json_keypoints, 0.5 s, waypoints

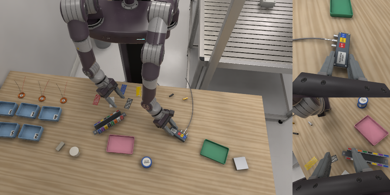R 413 -42 144, 30 48 -82, 85 -53 0, 55. L 520 252 25, 38 60 -71, 84 -54 0, 36. Camera 928 154 1130, -48 -4 -88, -5 100 -2
{"right": {"points": [376.9, -100.0, 242.4, 381.8, -22.2, 143.8, 445.0, -62.0, 143.8]}, "left": {"points": [474.1, 180.8, 110.5, 543.1, 237.2, 25.4, 496.2, 267.4, 25.6]}}

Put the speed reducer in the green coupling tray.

{"left": {"points": [481.8, 192.0, 149.3, 546.2, 252.1, 64.6, 507.8, 276.4, 64.9]}}
